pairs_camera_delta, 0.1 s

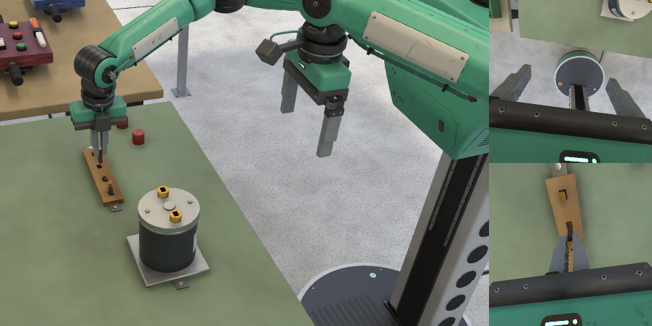R -324 -32 1396, -11 79 60, 91 -17 39, 7. L 92 -56 945, -10 79 60, -39 -59 71, 110. Camera 914, 10 -79 -60

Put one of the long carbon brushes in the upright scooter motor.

R: position x=+24 y=-8 z=-45 rotation rx=+0.0 ry=+0.0 rz=-0.1 grip=-7 | L: position x=+0 y=+0 z=+0 rotation rx=+0.0 ry=+0.0 rz=+0.1
